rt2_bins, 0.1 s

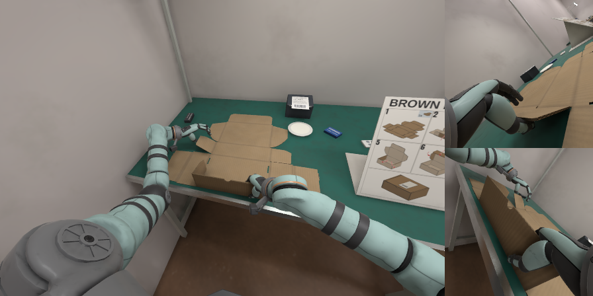R 446 181 796, -8 21 -97, 68 72 11, 1, tips 18 33 104, 17 53 103, 3 42 105. L 589 481 820, 43 -39 -82, -78 30 -55, 40, tips 13 -13 105, 18 -65 105, 4 -66 105. Base. Head 34 35. Camera 167 49 1312, 56 45 -69, 54 -83 -11

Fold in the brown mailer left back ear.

0 128 128 128 128 128 128 255 128 128 128 128 128 128 128 128 128 128 128 128 130 128 127 124 128 129 128 128 126 128 128 126 128 128 128 128 128 128
